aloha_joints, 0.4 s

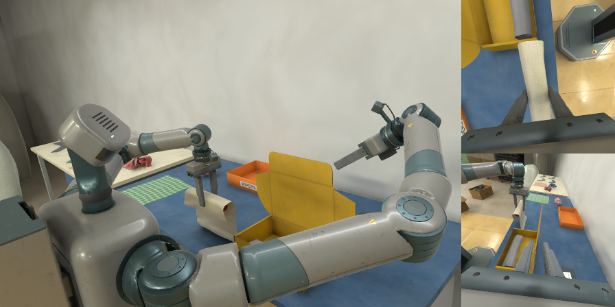R joints 96 38 -73 64 -47 83 -59, 726 -158 362, -1 82 -58, 100 2 0, 25. L joints 98 55 -87 113 97 -97 -31, 548 306 176, 0 1 -100, -100 -2 0, 51. Torso joints 617. Base. Camera -156 -707 751, 61 73 -31, 74 -66 -11
[1.709, 0.961, -1.514, 1.972, 1.700, -1.695, -0.533, 0.40, 1.676, 0.659, -1.274, 1.112, -0.815, 1.451, -1.028, 0.20, 0.617, 0.000, 0.000, 0.000]

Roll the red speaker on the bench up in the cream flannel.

[1.736, 0.957, -1.496, 1.965, 1.733, -1.728, -0.530, 0.28, 1.675, 0.660, -1.274, 1.114, -0.816, 1.449, -1.029, 0.20, 0.617, 0.000, 0.000, 0.000]
